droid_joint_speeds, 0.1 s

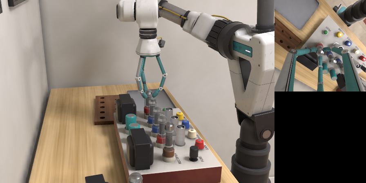R joints 125 48 -104 123 -70 86 155, 377 -116 159, -1 2 -100, -12 99 2, 24, tips 0 -20 199, 16 9 199, -15 10 199. Torso joints 268. Base. Camera 679 944 570, -23 -91 -34, -97 24 -1

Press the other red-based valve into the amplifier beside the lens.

[-0.03, 0.00, -0.02, 0.01, -0.04, -0.03, 0.01, 0.95, 0.000, 0.000, 0.000, 0.000, 0.000, 0.000, 0.000, 0.000, 0.000, -0.001, 0.000, 0.000, 0.00]
